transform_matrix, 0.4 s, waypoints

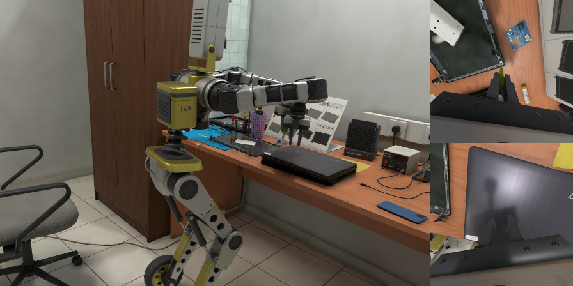R 458 -143 856, 4 4 -100, 62 -79 0, 26. L 570 61 861, -1 2 -100, 95 -32 -2, 10. Base. Camera -671 -1324 1320, 49 82 -29, 86 -50 4
right matrix: 0.786 0.617 0.041 0.458 0.616 -0.787 0.038 -0.143 0.056 -0.004 -0.998 0.856; gripper: 0.026
left matrix: 0.324 0.946 -0.011 0.570 0.946 -0.324 0.024 0.061 0.019 -0.019 -1.000 0.861; gripper: 0.010
base: 0.000 0.000 0.000

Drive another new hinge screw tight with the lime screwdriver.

right matrix: 0.786 0.617 0.041 0.459 0.616 -0.787 0.038 -0.143 0.056 -0.004 -0.998 0.856
left matrix: -0.578 0.816 -0.012 0.569 0.815 0.578 0.028 0.061 0.030 0.007 -1.000 0.859; gripper: 0.000
